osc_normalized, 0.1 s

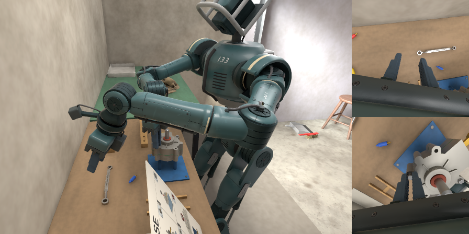R 402 107 140, -1 0 -100, -71 -70 1, 9. L 614 253 221, 35 -23 -91, -53 -85 1, 38. Base. Camera 606 782 598, -34 -83 -44, -93 37 2

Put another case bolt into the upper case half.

[0.000, 0.000, 0.000, -0.004, 0.001, -0.290, 0.85, 0.000, 0.000, 0.000, 0.000, 0.000, 0.000, 0.32, 0.000, 0.000, 0.000]
